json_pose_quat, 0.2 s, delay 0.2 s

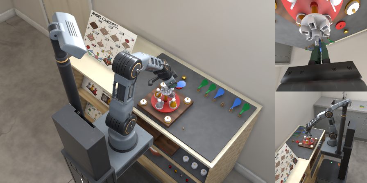R 466 7 182, 41 -21 -89, 48 88 1, 7. Base. Camera -457 -639 1421, 46 46 -76, 69 -72 -2
{"arm": {"position": [0.466, 0.007, 0.182], "rotation": [0.233, 0.241, 0.941, -0.052], "gripper": 0.007}, "base": [0.000, 0.000, 0.000]}

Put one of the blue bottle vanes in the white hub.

{"arm": {"position": [0.466, 0.008, 0.178], "rotation": [0.232, 0.241, 0.941, -0.051], "gripper": 0.004}}
